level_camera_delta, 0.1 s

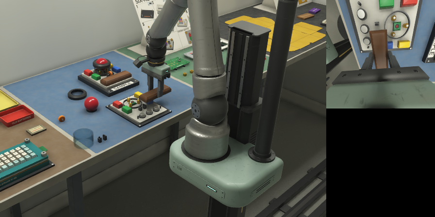R -6 819 1543, 0 100 0, -71 0 70, 41. Base. Camera 883, 2 50 87, 100 -3 0

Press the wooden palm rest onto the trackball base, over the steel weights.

R487501452499501500490 B500500500
